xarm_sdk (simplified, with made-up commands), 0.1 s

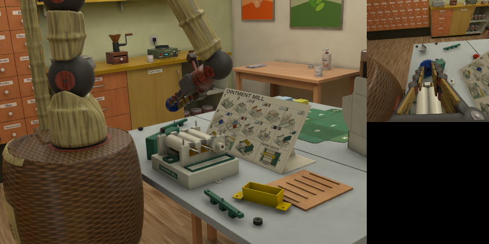R 372 32 945, -7 85 -52, 100 7 -2, 20. Base. Camera -219 -1152 1254, 44 85 -28, 88 -47 -6
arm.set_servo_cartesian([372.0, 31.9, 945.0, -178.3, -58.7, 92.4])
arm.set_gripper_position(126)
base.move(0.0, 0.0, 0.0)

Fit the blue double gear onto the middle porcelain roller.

arm.set_servo_cartesian([379.4, -22.1, 940.5, -176.8, -68.3, 92.1])
arm.set_gripper_position(62)
base.move(0.1, 0.0, 0.0)
